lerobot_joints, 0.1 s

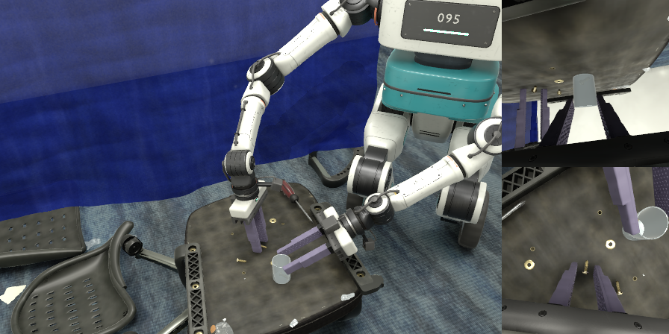R joints 43 42 -56 62 71 -72 99, 500 -337 314, -1 17 -98, 100 4 0, 32. L joints 44 -14 -81 32 -37 0 84, 569 -232 358, 55 -70 -45, 79 62 0, 45. Torso joints 9. Camera 1304 69 1220, -72 -38 -59, -43 90 -4
{"right_j1.pos": 42.7, "right_j2.pos": 41.9, "right_j3.pos": -56.4, "right_j4.pos": 62.3, "right_j5.pos": 71.0, "right_j6.pos": -71.7, "right_j7.pos": 99.0, "right_grip.pos": 25, "left_j1.pos": 43.6, "left_j2.pos": -13.7, "left_j3.pos": -80.9, "left_j4.pos": 32.0, "left_j5.pos": -36.7, "left_j6.pos": -0.5, "left_j7.pos": 84.0, "left_grip.pos": 35, "t1.pos": 9.3}

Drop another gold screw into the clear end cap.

{"right_j1.pos": 42.3, "right_j2.pos": 42.4, "right_j3.pos": -56.3, "right_j4.pos": 63.2, "right_j5.pos": 70.9, "right_j6.pos": -71.3, "right_j7.pos": 99.3, "right_grip.pos": 0, "left_j1.pos": 43.6, "left_j2.pos": -13.7, "left_j3.pos": -80.9, "left_j4.pos": 32.1, "left_j5.pos": -36.7, "left_j6.pos": -0.5, "left_j7.pos": 84.0, "left_grip.pos": 33, "t1.pos": 9.3}
